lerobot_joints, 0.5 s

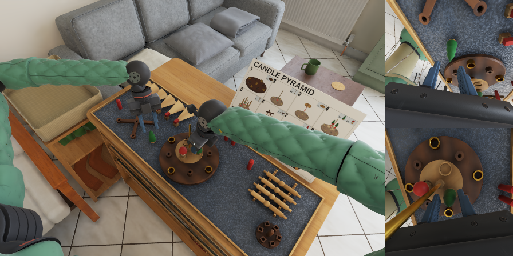R joints 119 21 -114 115 -68 56 -6, 624 107 864, 0 21 -98, 100 -2 0, 37. L joints 104 71 -100 123 118 -82 -71, 575 303 861, -21 -35 -91, 85 -52 0, 37. Torso joints 451. Camera 245 -160 1566, 48 38 -79, 63 -77 2
{"right_j1.pos": 119.3, "right_j2.pos": 20.9, "right_j3.pos": -113.6, "right_j4.pos": 114.5, "right_j5.pos": -68.1, "right_j6.pos": 56.3, "right_j7.pos": -5.6, "right_grip.pos": 34, "left_j1.pos": 104.4, "left_j2.pos": 71.1, "left_j3.pos": -99.7, "left_j4.pos": 123.5, "left_j5.pos": 118.3, "left_j6.pos": -82.4, "left_j7.pos": -70.7, "left_grip.pos": 34, "t1.pos": 451.1}

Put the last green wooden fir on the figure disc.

{"right_j1.pos": 120.1, "right_j2.pos": 26.0, "right_j3.pos": -112.6, "right_j4.pos": 115.4, "right_j5.pos": -66.3, "right_j6.pos": 57.1, "right_j7.pos": -9.4, "right_grip.pos": 22, "left_j1.pos": 100.7, "left_j2.pos": 71.3, "left_j3.pos": -101.2, "left_j4.pos": 123.9, "left_j5.pos": 114.3, "left_j6.pos": -78.8, "left_j7.pos": -71.5, "left_grip.pos": 34, "t1.pos": 452.3}
